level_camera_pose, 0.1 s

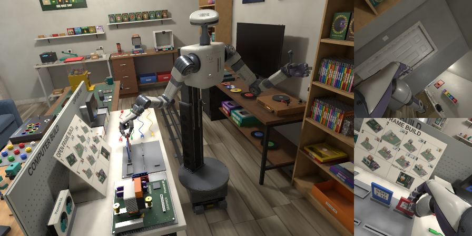R -347 641 1142, -6 96 -28, -97 -12 -20, 0, tips 15 39 124, 24 54 126, 6 54 125, -9 40 60, -21 40 54. L 586 308 1144, -73 -17 -66, -68 19 71, 96, tips 15 12 123, 21 -106 124, 4 -106 125, -13 -107 122, -28 -104 102. Base. Camera 740, -3 43 90, 100 8 0
R413660535494596472403488480000t500500500i500500500m500500500r500500500l500500500 L646577536427483434432519571096t500500500i500500500m500500500r500500500l500500500 B500500500

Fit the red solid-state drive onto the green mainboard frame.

Rt507542473i494476488m498477486r500501498l500501499
